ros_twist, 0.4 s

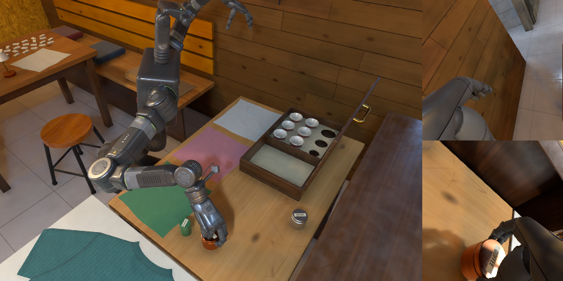R 217 -664 65, -11 -10 -99, 66 -75 0, 58, tips 16 9 124, 23 82 126, 6 82 125, -10 41 57, -22 41 52. L 418 318 352, 0 0 -100, -100 0 0, 96, tips 15 12 123, 21 -106 124, 4 -106 125, -13 -107 122, -28 -104 102. Base. Camera 210 -1150 899, 2 75 -67, 100 -5 -2

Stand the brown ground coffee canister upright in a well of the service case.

right_twist: {linear: {x: 0.017, y: 0.017, z: 0.157}, angular: {x: 0.00, y: 0.00, z: 0.00}}
right_gripper: {position: 0.043}
right_thumb: {thumb_x: 0.000, thumb_y: 0.000, thumb_z: 0.000}
right_index: {index_x: 0.000, index_y: 0.000, index_z: 0.000}
right_middle: {middle_x: 0.000, middle_y: 0.000, middle_z: 0.000}
right_ring: {ring_x: 0.000, ring_y: 0.000, ring_z: 0.000}
right_little: {little_x: -0.001, little_y: 0.002, little_z: -0.002}
left_twist: {linear: {x: 0.000, y: 0.000, z: 0.000}, angular: {x: 0.00, y: 0.00, z: 0.00}}
left_gripper: {position: 0.096}
left_thumb: {thumb_x: 0.000, thumb_y: 0.000, thumb_z: 0.000}
left_index: {index_x: 0.000, index_y: 0.000, index_z: 0.000}
left_middle: {middle_x: 0.000, middle_y: 0.000, middle_z: 0.000}
left_ring: {ring_x: 0.000, ring_y: 0.000, ring_z: 0.000}
left_little: {little_x: 0.000, little_y: 0.000, little_z: 0.000}
cmd_vel: {linear: {x: 0.000, y: 0.000}, angular: {z: 0.000}}
